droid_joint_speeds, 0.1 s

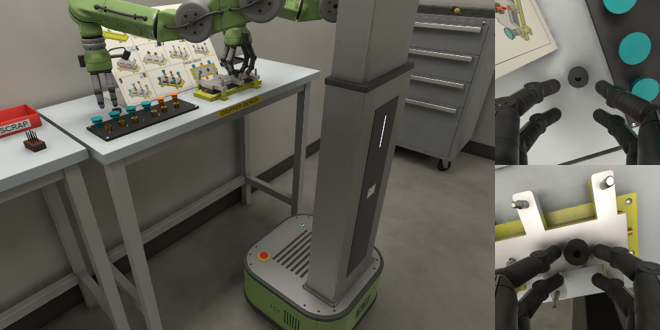R joints -38 -38 86 57 132 132 -89, 356 20 922, 0 0 -100, -19 -98 0, 33, tips 19 -24 146, 18 24 147, -18 24 146, -18 -24 147. L joints 33 1 60 41 134 128 77, 480 452 908, 0 0 -100, -91 42 0, 37, tips 18 26 147, 18 -27 147, -18 -26 147, -18 27 147. Torso joints 764. Base. Camera -509 877 1258, 60 -62 -51, -72 -69 -2

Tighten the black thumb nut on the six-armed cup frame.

[0.05, -0.06, -0.02, 0.04, 0.05, -0.08, -1.13, 0.74, 0.000, 0.000, 0.000, 0.000, 0.000, 0.000, 0.000, 0.000, 0.000, 0.000, 0.000, 0.000, 0.00, 0.01, -0.06, 0.01, 0.04, -0.06, 0.04, 0.71, 0.000, 0.000, 0.000, 0.000, 0.000, 0.000, 0.000, 0.000, 0.000, 0.000, 0.000, 0.000, 0.020, 0.000, 0.000, 0.00]
